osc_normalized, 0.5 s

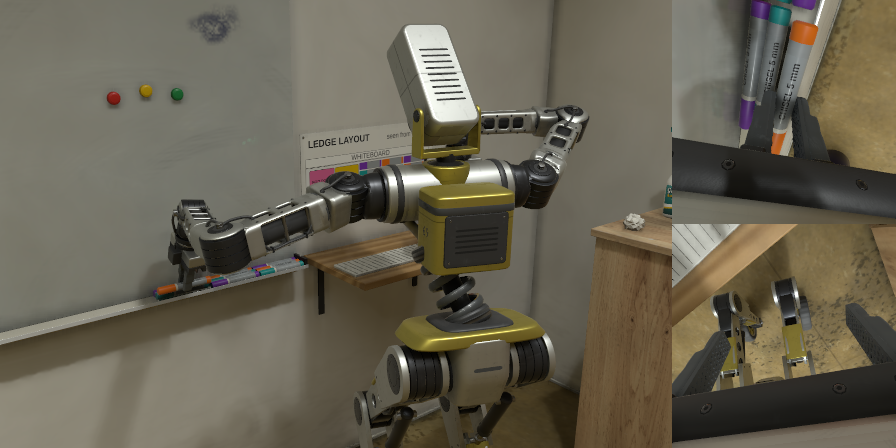R 280 -140 184, 0 0 -100, 0 -100 0, 110. L 284 569 32, 35 14 -93, -86 -35 -37, 17. Base. Camera -1252 564 608, 93 -23 -28, -24 -97 -1

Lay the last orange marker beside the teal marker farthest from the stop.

[0.000, 0.000, 0.000, 0.000, 0.000, 0.000, -1.00, 0.058, -0.013, -0.080, 0.000, 0.000, 0.000, 0.80, 0.000, 0.000, 0.000]
